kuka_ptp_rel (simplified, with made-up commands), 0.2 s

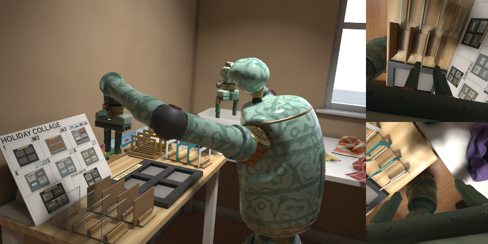R joints 158 87 -103 133 -126 156 -164, 324 -366 236, -1 0 -100, -50 -87 0, 110. L joints 137 53 -107 90 -114 122 79, 552 333 224, 1 1 -100, 100 -9 1, 26. Torso joints 182. Base. Camera -13 1310 605, 31 -92 -24, -94 -33 6

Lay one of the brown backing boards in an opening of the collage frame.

R: PTP_REL {A1 -0.03, A2 -0.06, A3 0.00, A4 -0.01, A5 0.08, A6 -0.09, A7 0.11}
L: PTP_REL {A1 -1.41, A2 0.62, A3 0.39, A4 0.99, A5 -0.13, A6 -1.36, A7 1.20}
